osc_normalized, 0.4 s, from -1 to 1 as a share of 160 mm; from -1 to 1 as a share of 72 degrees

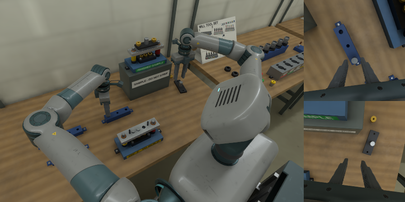R 536 -441 163, -1 0 -100, -29 -96 0, 42. L 655 5 79, 0 0 -100, -87 49 0, 41. Base. Camera 29 303 862, 48 -49 -72, -68 -73 5

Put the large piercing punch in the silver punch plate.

[0.170, -0.402, -0.352, 0.002, -0.001, -0.181, 0.34, 0.000, 0.000, 0.000, 0.000, 0.000, 0.000, 0.36, 0.000, 0.000, 0.000]
